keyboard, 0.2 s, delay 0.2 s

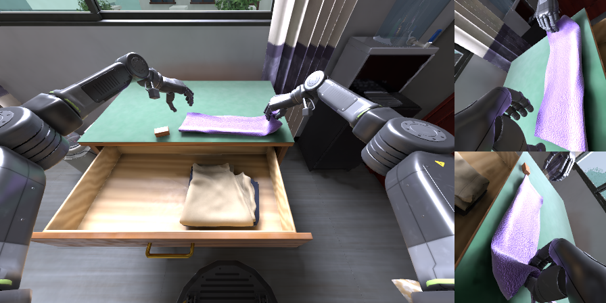R 208 432 562, 3 97 24, -96 -5 29, 1, tips 15 44 122, 18 61 125, 4 59 125, -13 55 122, -27 57 109. L -191 365 565, -2 98 22, -84 10 -54, 54, tips 15 -12 124, 21 -82 125, 4 -82 125, -13 -82 121, -27 -84 109. Base. Head 0 39. Camera 632, 0 76 65, 100 0 0

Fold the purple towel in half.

R> a8 r14 x1 thumb 0 1 -1 index -1 -1 0 middle 0 -1 -1 ring 0 -1 0 little 0 -1 0 L> x1
